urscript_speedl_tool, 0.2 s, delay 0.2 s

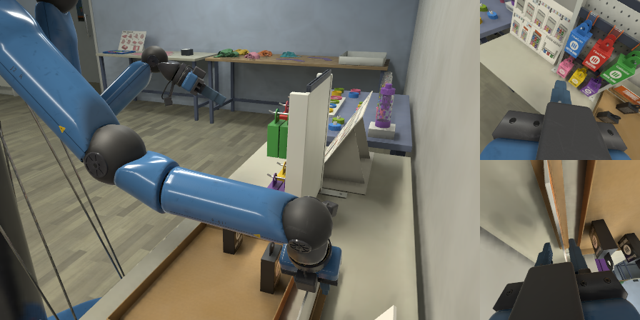R 139 472 543, 20 87 46, -93 3 37, 35. L -59 248 1089, 84 54 6, 12 -8 -99, 0. Base. Camera 1301, 0 38 93, 100 0 0

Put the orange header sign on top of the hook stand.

speedl(in_tool([0.000, 0.002, -0.003, 0.00, 0.00, 0.00]), a=5) # right
rq_move(161) # right
speedl(in_tool([0.000, 0.000, 0.000, 0.00, 0.00, 0.00]), a=5) # left
rq_move(254) # left
set_base([0.000, 0.000, 0.00])
